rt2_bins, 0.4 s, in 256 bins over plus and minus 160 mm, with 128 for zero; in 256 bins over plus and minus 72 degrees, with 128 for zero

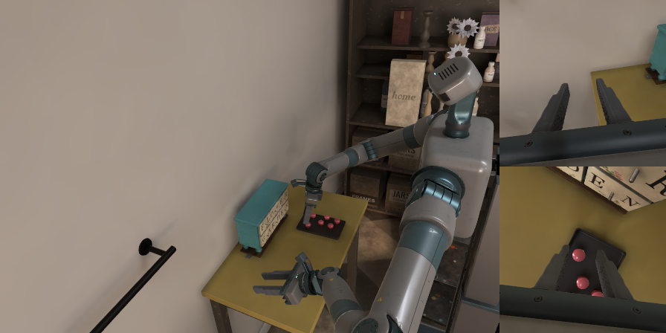R 577 -100 67, 20 1 -98, 35 -94 6, 48. L 513 429 230, 90 0 -43, 0 -100 0, 48. Base. Camera 54 1116 1199, 46 -71 -53, -87 -48 -11

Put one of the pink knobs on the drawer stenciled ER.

0 126 128 126 128 137 129 160 128 128 128 128 128 128 159 128 128 128
